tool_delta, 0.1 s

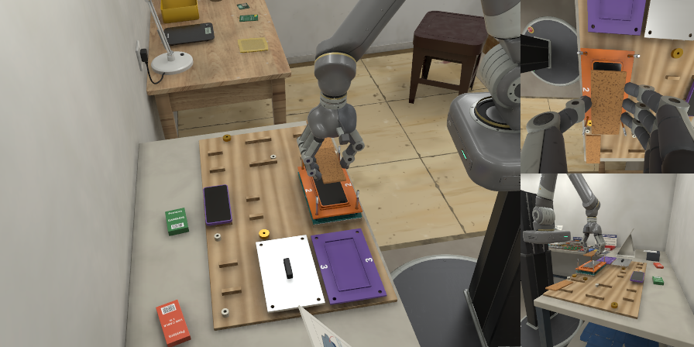R 114 829 1004, -3 100 0, -99 -3 -14, 52, tips 0 -39 176, 30 37 178, 0 37 178, -30 37 178. Base. Camera 966, -4 65 76, 100 7 0

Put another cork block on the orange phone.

R500500502500500500485t500507499i500496499m500496499r500496499 B500500500
